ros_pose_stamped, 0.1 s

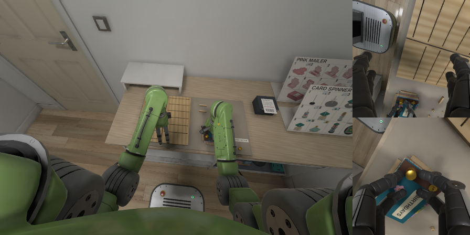R 455 -153 66, 1 0 -100, 78 63 0, 24, tips 18 -20 147, 18 20 146, -18 16 146, -18 -17 146. L 415 111 167, 0 0 -100, 97 26 0, 126, tips 18 74 147, 18 -75 147, -18 -74 147, -18 74 147. Base. Camera 100 7 816, 51 5 -86, 10 -99 0
right_pose: {position: {x: 0.4546, y: -0.1533, z: 0.0656}, orientation: {x: 0.431, y: 0.902, z: 0.001, w: 0.002}}
right_gripper: {position: 0.0241}
right_thumb: {thumb_x: 0.0183, thumb_y: -0.0197, thumb_z: 0.1469}
right_index: {index_x: 0.0184, index_y: 0.0204, index_z: 0.1464}
right_middle: {middle_x: -0.0184, middle_y: 0.0163, middle_z: 0.1457}
right_ring: {ring_x: -0.0184, ring_y: -0.0165, ring_z: 0.1456}
left_pose: {position: {x: 0.4154, y: 0.1110, z: 0.1670}, orientation: {x: 0.609, y: 0.793, z: 0.000, w: 0.002}}
left_gripper: {position: 0.1261}
left_thumb: {thumb_x: 0.0185, thumb_y: 0.0738, thumb_z: 0.1469}
left_index: {index_x: 0.0184, index_y: -0.0745, index_z: 0.1468}
left_middle: {middle_x: -0.0184, middle_y: -0.0742, middle_z: 0.1469}
left_ring: {ring_x: -0.0184, ring_y: 0.0742, ring_z: 0.1471}
base: {forward: 0.0000, left: 0.0000, turn_left: 0.000}

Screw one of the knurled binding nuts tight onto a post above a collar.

right_pose: {position: {x: 0.4596, y: -0.1457, z: 0.0650}, orientation: {x: 0.183, y: 0.983, z: -0.001, w: 0.003}}
right_gripper: {position: 0.0234}
right_thumb: {thumb_x: 0.0183, thumb_y: -0.0200, thumb_z: 0.1472}
right_index: {index_x: 0.0184, index_y: 0.0194, index_z: 0.1468}
right_middle: {middle_x: -0.0184, middle_y: 0.0184, middle_z: 0.1465}
right_ring: {ring_x: -0.0184, ring_y: -0.0185, ring_z: 0.1463}
left_pose: {position: {x: 0.4155, y: 0.1110, z: 0.1669}, orientation: {x: 0.609, y: 0.793, z: 0.000, w: 0.002}}
left_thumb: {thumb_x: 0.0185, thumb_y: 0.0737, thumb_z: 0.1470}
left_index: {index_x: 0.0184, index_y: -0.0744, index_z: 0.1469}
left_middle: {middle_x: -0.0184, middle_y: -0.0740, middle_z: 0.1471}
left_ring: {ring_x: -0.0184, ring_y: 0.0739, ring_z: 0.1473}
base: {forward: 0.0002, left: 0.0000, turn_left: 0.000}
